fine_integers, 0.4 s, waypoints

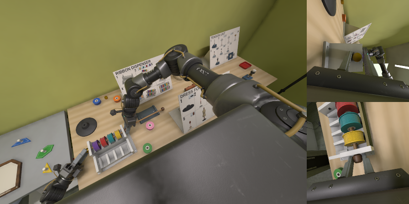R 397 12 94, -26 39 -89, 97 6 -26, 26. L 377 254 89, 57 -81 11, -20 -1 98, 34. Base. Camera 114 -31 737, 51 -25 -83, -44 -90 0
39652,1247,9449,-18807,-18901,-1294,2565,37729,25412,8883,14564,3277,6401,3405,0,0,0

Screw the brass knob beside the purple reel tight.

39662,1247,9450,-18804,-18889,-1305,1201,37851,25406,8981,16061,9059,523,3405,3,9,-1
